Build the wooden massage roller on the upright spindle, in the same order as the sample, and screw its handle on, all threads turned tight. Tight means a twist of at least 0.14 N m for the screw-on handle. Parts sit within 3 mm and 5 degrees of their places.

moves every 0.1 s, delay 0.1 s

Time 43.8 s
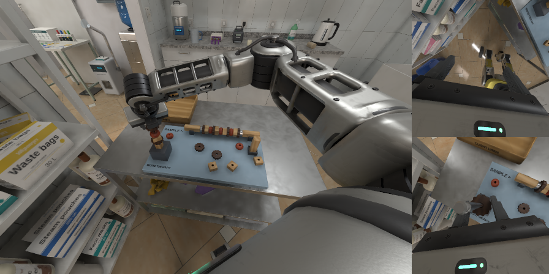C546 R450585350475585546587500549046e534527333 L411532261500600500590500544110e392485192 E474547

R500507500500500500514
hold
R500500500
hold
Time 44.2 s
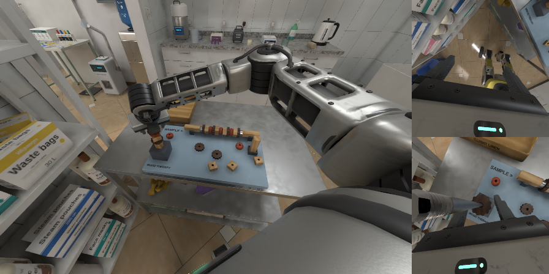C546 R449589350474585546587500549060e534529333 L411532261500600500590500544110e392485192 E474547

R501500498
R507499488
R514499477500500500490
R523503468500501500500
R530509464500503500500
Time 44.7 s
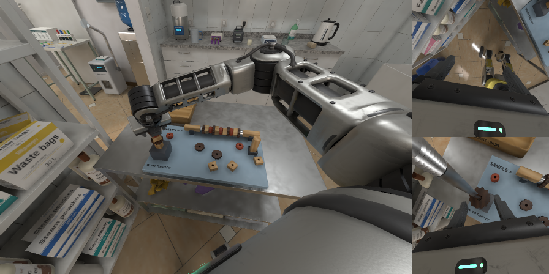C546 R452589345474585546587500549055e536529334 L411532261500600500590500544110e392485192 E474547

R539518471500505500500
R545524482500506500500
R548528491499507499500e533511501
R548529496499507499500e535511499
